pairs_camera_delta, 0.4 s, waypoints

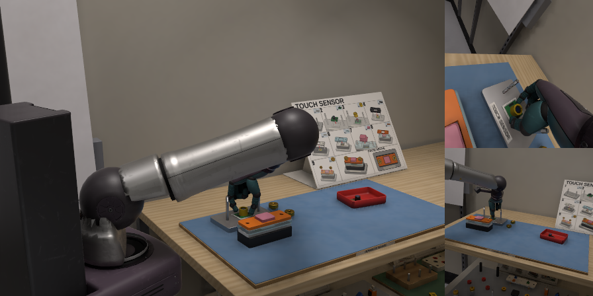R 57 166 1385, 1 96 27, -90 -11 42, 18, tips 15 24 124, 15 70 125, 7 44 68, -10 41 59, -22 41 54. Base. Camera 571, -1 -96 -26

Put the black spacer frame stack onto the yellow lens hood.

position x=+4 y=-31 z=-19 rotation rx=+0.0 ry=+3.0 rz=+0.9 grip=+1 thumb thumb_x=+0 thumb_y=-1 thumb_z=+0 index index_x=+0 index_y=+0 index_z=+0 middle middle_x=-1 middle_y=+0 middle_z=+5 ring ring_x=+0 ring_y=-1 ring_z=+5 little little_x=+0 little_y=-1 little_z=+4 | base forward=+0 left=+0 turn_left=+0.0
